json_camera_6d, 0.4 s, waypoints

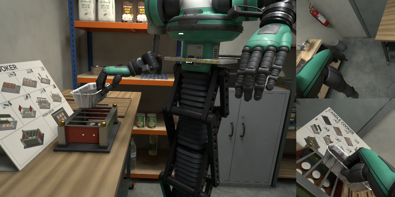R -179 -25 785, -52 83 20, -84 -46 -28, 0, tips 16 43 123, 22 53 125, 5 49 125, -12 46 121, -28 49 110. L 216 -20 426, -2 97 24, 66 -16 73, 96, tips 15 12 123, 21 -106 124, 4 -106 125, -13 -107 122, -28 -104 102. Base. Camera 1191, 3 -97 -24
{"right": {"position": [-0.179, -0.025, 0.785], "rotation": [0.143, 0.310, -0.940, -0.842, -0.461, -0.280], "gripper": 0.000, "thumb": [0.016, 0.043, 0.123], "index": [0.022, 0.053, 0.125], "middle": [0.005, 0.049, 0.125], "ring": [-0.012, 0.046, 0.121], "little": [-0.028, 0.049, 0.110]}, "left": {"position": [0.216, -0.020, 0.426], "rotation": [-0.750, -0.174, 0.639, 0.662, -0.162, 0.732], "gripper": 0.096, "thumb": [0.015, 0.012, 0.123], "index": [0.021, -0.106, 0.124], "middle": [0.004, -0.106, 0.125], "ring": [-0.013, -0.107, 0.122], "little": [-0.028, -0.104, 0.102]}, "base": [0.000, 0.000, 0.000]}

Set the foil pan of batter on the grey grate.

{"right": {"position": [-0.163, -0.001, 0.741], "rotation": [0.231, 0.311, -0.922, -0.823, -0.443, -0.355], "gripper": 0.000, "thumb": [0.017, 0.083, 0.097], "index": [0.019, 0.025, 0.109], "middle": [0.005, 0.036, 0.117], "ring": [-0.011, 0.040, 0.118], "little": [-0.027, 0.049, 0.110]}, "left": {"position": [0.217, -0.020, 0.426], "rotation": [-0.749, -0.176, 0.638, 0.662, -0.162, 0.732], "gripper": 0.096, "thumb": [0.015, 0.012, 0.123], "index": [0.021, -0.106, 0.124], "middle": [0.004, -0.106, 0.125], "ring": [-0.013, -0.107, 0.122], "little": [-0.028, -0.104, 0.102]}, "base": [0.000, 0.000, 0.000]}
